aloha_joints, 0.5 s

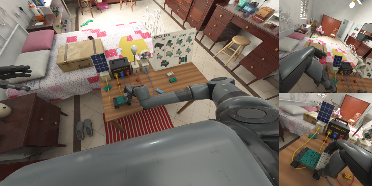R joints 39 48 -85 114 4 -52 102, 463 -3 83, -5 30 -95, 99 10 -2, 57, tips 16 11 124, 27 84 125, 6 84 124, -14 42 57. L joints -67 85 45 110 -22 30 167, 467 390 395, 24 -77 -59, -95 -30 1, 96, tips 17 13 122, 29 -106 123, 6 -107 125, -18 -107 121. Torso joints 750. Camera 115 -14 708, 49 -11 -86, -22 -97 0
[-1.176, 1.490, 0.787, 1.914, -0.375, 0.531, 2.912, 1.00, 0.017, 0.013, 0.122, 0.029, -0.106, 0.123, 0.006, -0.107, 0.125, -0.018, -0.107, 0.121, 0.689, 0.846, -1.480, 1.985, 0.078, -0.899, 1.776, 0.59, 0.016, 0.011, 0.124, 0.027, 0.084, 0.125, 0.006, 0.084, 0.124, -0.014, 0.042, 0.057, 0.750]

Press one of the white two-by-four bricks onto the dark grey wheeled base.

[-1.175, 1.490, 0.786, 1.914, -0.375, 0.531, 2.912, 1.00, 0.017, 0.013, 0.122, 0.029, -0.106, 0.124, 0.006, -0.107, 0.125, -0.018, -0.107, 0.121, 0.655, 0.817, -1.477, 1.920, 0.018, -0.864, 1.795, 0.44, 0.022, 0.056, 0.111, 0.025, 0.060, 0.121, 0.006, 0.061, 0.118, -0.013, 0.042, 0.057, 0.750]
